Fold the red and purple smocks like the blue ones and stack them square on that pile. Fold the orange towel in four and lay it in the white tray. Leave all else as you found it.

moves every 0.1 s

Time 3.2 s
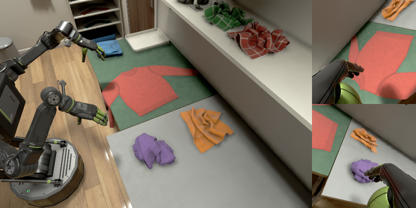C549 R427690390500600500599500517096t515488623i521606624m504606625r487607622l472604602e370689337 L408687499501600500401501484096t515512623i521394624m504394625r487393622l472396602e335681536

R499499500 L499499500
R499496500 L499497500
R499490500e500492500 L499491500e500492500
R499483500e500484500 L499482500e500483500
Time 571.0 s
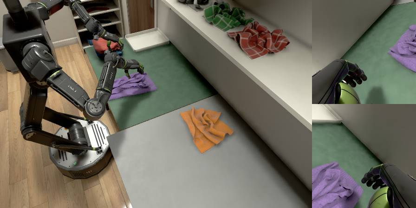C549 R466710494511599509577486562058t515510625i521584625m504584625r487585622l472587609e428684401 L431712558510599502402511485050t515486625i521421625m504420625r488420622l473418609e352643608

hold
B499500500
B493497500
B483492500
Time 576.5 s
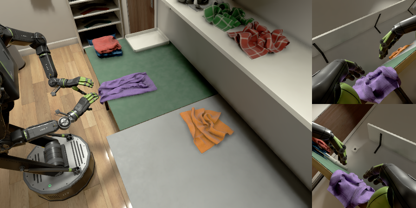C549 R400744466546559566533419549088t515495625i521598625m504598625r487599622l472599605e314717379 L388744493581559493441581505088t515505625i521402625m504402625r488401622l472401605e305690550

R501502502501500500500t500493498i500507499m500508500r500508500l500506497 L503502499500500499500t500508498i500494499m500492500r500492500l499495497
R504506506502500499500e504503511 L508506498500500497500
R507509510504500498500i500506499e508504515 L513509497500500496500i500494499
R509511512504500497500e512504517 L516511497499500496500l500499499
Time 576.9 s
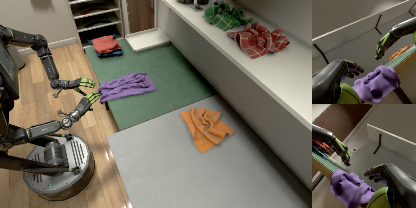C549 R402747469547556568532417546096t515489623i521605624m504606625r487606622l472604602e316718383 L391747493583556493444583505096t515512623i521395624m504394625r487393622l471396602e308692547

R511510512503500497500e515504515 L517510499499500496500l500499500
R512507510503500498500e517504510 L517507501500500497500
R514503509e518504506 L517503503500500498500
R515501507501500499500e518503506 L516500506500500498500
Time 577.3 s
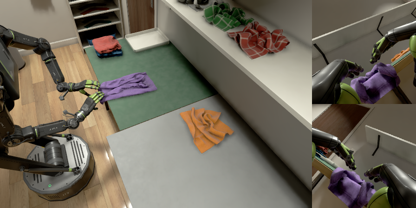C549 R408750474549551570529414542096t515488623i521605625m504606625r487606622l472605602e323720388 L399750493585552492448586504096t515512623i521394624m504394625r487393622l471395602e313695543

R516500507 L516499507
R517499507501500500500 L516499508500500499500
R516499507501500500500 L515499507
R514499505e517501502 L514499506
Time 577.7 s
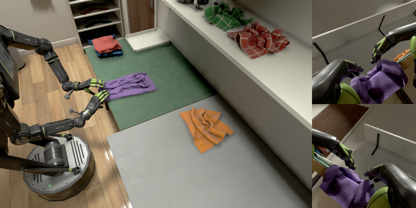C549 R415750478549550571529413541096t515488623i521605625m504606625r487606622l472605602e331721392 L406751497586550492450586504096t515512623i521394624m504394625r487393622l471395602e316695541

R510498504e514501499 L511498505
R507499502e509500501 L507498503
Re504500502
L500499500
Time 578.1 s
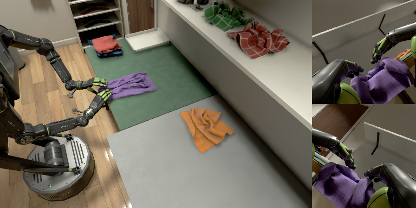C549 R419750479549550571529413541096t515488623i521605625m504606625r487606622l472605602e335721392 L410750498586550492450586504096t515512623i521394624m504394625r487393622l471395602e318694541

hold
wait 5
R499498499t500504501i500497501m500497500r500498500l500498501 L499498499t500496501i500503501m500502500r500502499l501502501
R499497499t500518502i500488501m500488500r500488500l500491505 L498497499t500483502i500516501m500512500r500512499l501509505
R499496498m500488500 L498496499t500483501
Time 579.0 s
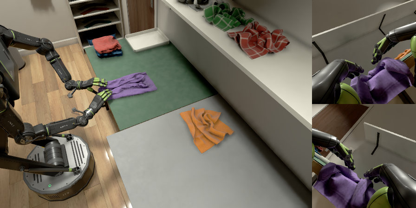C549 R419750479549550571529414541092t515494624i521600626m504602625r487602622l472602604e334721391 L409750499586550492450586504093t515507624i521400626m504398625r488398622l472399604e318694541

R498495498t500513500i500490499m500488500r500490499 L498495500t500487501i500511500m500512500r500512500l500507503
R498495498t500510499i500491499m500488500r500489499l501490503 L497495499t500489500i500511500m500512500r500513500l500508503
R498495497t500513500i500489500m500488500r500489500l501489503 L497495499t500487500i500512500m500512500r500513500l500508502
R498494497t500508500i500487500m500488500r500488500l500490502 L497495500t500489500i500511500m500512500r500512500l500516502
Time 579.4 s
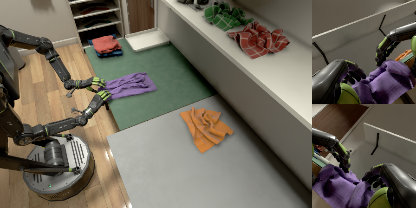C549 R418748478549550571529414541058t515512624i521585625m504585625r487587621l473588609e334721390 L408748499586550492450586504057t515489625i521418626m504414625r488415621l472410609e317693542

R498494498t500505500i500495500m500494500r500489500l500494500 L497494500t500497500i500505500m500510500r500505500l500507501
R498495498t500502500i500495500m500495500r500495500l500496500 L498495499t500498500i500503500m500505500r500505500l500505500
R498495497t500498500i500499500m500499500r500495500l500495500 L498495499t500498500m500503500r500504500l500503500
R498495497t501507499i500494499m500497499r500495500l500493500 L497495499i500503500r500508500l500508500
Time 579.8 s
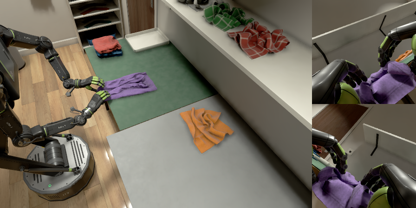C549 R418746477549550571529414541046t515516624i521577625m504578625r487577621l473581609e333721388 L408746499586550492450586504045t515483625i521424626m504423625r488423621l472420609e316692544

R498495498t501518497i500490499m500495499r500495500l500493500 L497495500t501487498i500508499m500505499r500507500l500508500
R498495498t502526494i500486498m500493499r500496500l500495500 L497495500t502478495i500513497m500508498r500506500l500507500
R499495498t501519495i500489498m500493499r500496500l500495500 L497495499t501485497i500510499m500507499r500505500l500505500
R499495497t500506499i500494499m500494500r500494500l500494500 L498495499t500496499m500505500r500506500l500505500
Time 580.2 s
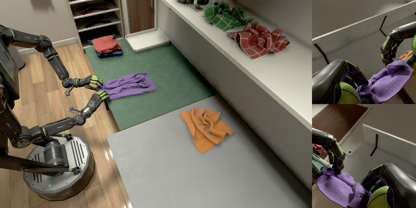C549 R417745477549550571529414541013t517539620i521564623m504571624r487571621l473573609e332721387 L406745499586550492450586504017t517465621i521435624m504431624r488431621l472429609e315692545

R498495497t499496502i500499500r500493500l500493500 L498495499t499504502i500501501r500506500l500505500
R498495498t499493503i500501501r500494500l500494500 L497495499m500502500r500505500l500505500
R498496498t499493502i500501501m500499500r500496500l500496500 L497496500t499504501m500502500r500504500l501505500
R498497498t500495502i500501501m500499501r500497500l500497500 L498496500r500503500
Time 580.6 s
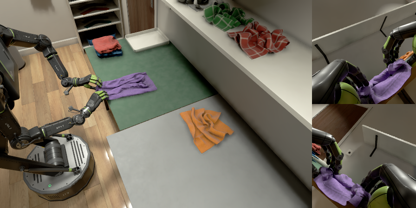C549 R416743476549550571529414541017t515533622i521564624m504567624r487564622l473566609e332721385 L406743499586550492450586504019t516470623i521436625m504434624r488438621l472435609e314691546

R499497499t500496502
Rt500497501 Lt500502501m500501501l500501500
Rm500499500r500498500l500498500 Lr500501500
Lt500502501i500499501
Lt499500500i500500501m500501500r500501500l500501500
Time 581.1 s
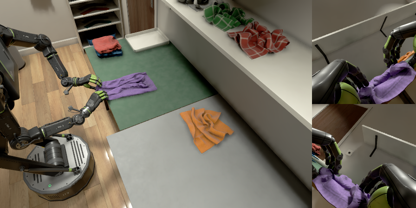C549 R416742476549550571529414541021t515529624i521564625m504566625r487560622l473562609e332721385 L405743499586550492450586504022t515473624i521435625m504435625r488440621l473438609e314691546

Rt500502500i500499500m500499500 Lt500497500i500502500m500502500r500502500l500502500
Rt501509498i500495499m500497499 Lt501489497i500507498m500504499
Rt502518495i500491498m500495499 Lt502480494i500511497m500506498l500502500
Rt502522492i499488497m500493498r500499500l500499500 Lt502477492i500513496m500507497r500501500
Ri499490497m500494498r500498500l500498500 Lm500506498r500502500l500502500
